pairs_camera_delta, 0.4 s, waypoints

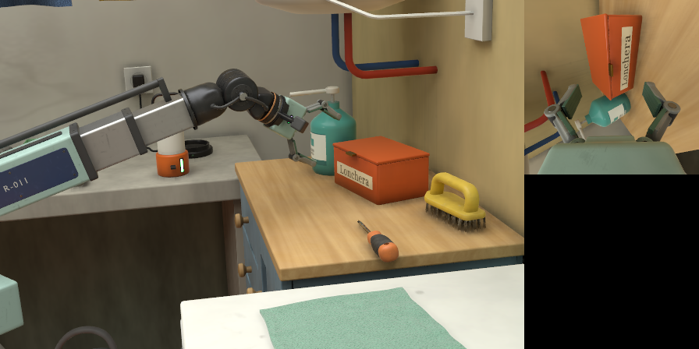R 132 -70 1534, 79 41 45, -47 88 3, 96. Base. Camera 483, -5 -96 -28

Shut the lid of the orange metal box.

position x=-24 y=-14 z=-14 rotation rx=-0.1 ry=+0.5 rz=+0.2 | base forward=+0 left=+0 turn_left=+0.0
